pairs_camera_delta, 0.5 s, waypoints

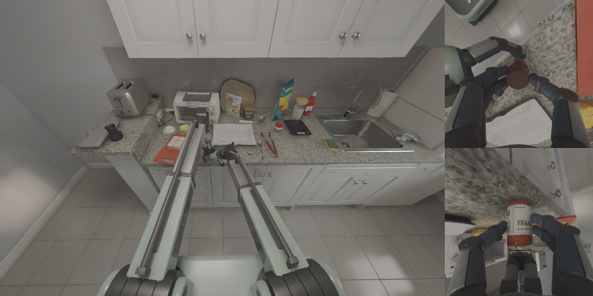R -98 54 998, -57 11 81, -67 51 -54, 36, tips 0 -26 145, 12 26 147, -12 28 147. L -107 9 961, 0 72 70, -78 -44 45, 32, tips 0 24 145, 12 -23 146, -12 -26 146. Camera 1690, 0 -72 -70

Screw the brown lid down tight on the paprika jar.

R: position x=-1 y=+0 z=+0 rotation rx=+0.3 ry=-0.5 rz=-0.7 grip=+30 thumb thumb_x=+0 thumb_y=-18 thumb_z=+0 index index_x=+0 index_y=+14 index_z=+0 middle middle_x=+0 middle_y=+12 middle_z=-1 | L: position x=+2 y=+1 z=+0 rotation rx=+0.0 ry=+0.3 rz=+0.3 grip=+35 thumb thumb_x=+0 thumb_y=+19 thumb_z=+0 index index_x=+0 index_y=-16 index_z=+0 middle middle_x=+0 middle_y=-15 middle_z=+0
